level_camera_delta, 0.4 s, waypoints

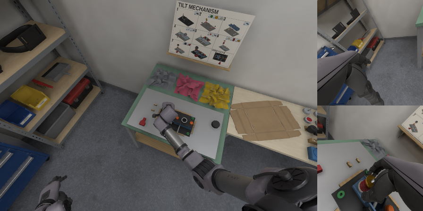R 42 831 419, 0 100 0, 3 0 100, 50, tips 15 15 125, 23 79 125, 5 79 125, -11 40 66, -27 38 59. L -448 779 -23, 0 100 0, 58 0 -81, 96, tips 15 12 123, 26 -105 124, 5 -106 125, -16 -106 122, -40 -102 103. Base. Head -36 60. Camera 1668, 0 87 50, 100 0 0

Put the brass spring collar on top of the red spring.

R498509497500555500499t500500500i500500500m500500500r500500499l500500500 L500500500500500500500 B500500500 E500500
